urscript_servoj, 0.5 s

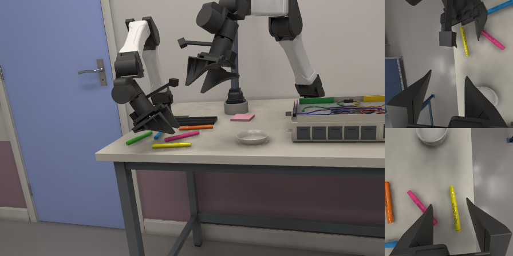R joints 7 27 95 55 60 90, 432 -133 62, -1 50 -87, 99 11 5, 75. L joints 35 31 56 65 86 102, 455 -44 192, 34 -32 -88, -83 33 -44, 75. Camera 1396 209 332, -93 -27 -26, -25 96 -10
servoj([0.1168, 0.4662, 1.6629, 0.9615, 1.0494, 1.5770]) # right
rq_move(0) # right
servoj([0.6116, 0.5494, 0.9767, 1.1290, 1.5034, 1.7852]) # left
rq_move(0) # left

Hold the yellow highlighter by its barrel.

servoj([0.1168, 0.4678, 1.6763, 0.9333, 1.0423, 1.6027]) # right
rq_move(51) # right
servoj([0.6237, 0.5726, 0.9515, 1.1254, 1.5134, 1.8091]) # left
